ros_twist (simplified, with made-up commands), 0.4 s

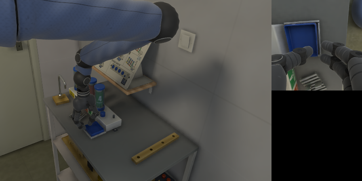R 660 -186 56, 4 -2 -100, -80 60 -5, 16, tips 0 -19 176, 15 19 178, -15 19 178. Base. Camera -124 -708 814, 81 28 -51, 37 -92 8

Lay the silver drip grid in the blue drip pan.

twist: {linear: {x: 0.068, y: 0.085, z: 0.026}, angular: {x: 0.03, y: 0.04, z: -0.72}}
gripper: {position: 0.011}
thumb: {thumb_x: 0.000, thumb_y: -0.016, thumb_z: 0.007}
index: {index_x: 0.000, index_y: 0.010, index_z: 0.005}
middle: {middle_x: 0.000, middle_y: 0.010, middle_z: 0.005}
cmd_vel: {linear: {x: 0.000, y: 0.000}, angular: {z: 0.000}}
